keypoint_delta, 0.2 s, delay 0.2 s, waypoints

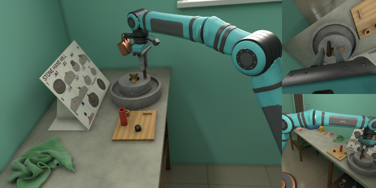R -45 572 1221, 0 100 0, -41 0 -91, 30. Camera 736, -5 51 86, 99 10 0

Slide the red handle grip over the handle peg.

R501497499500501500500500500
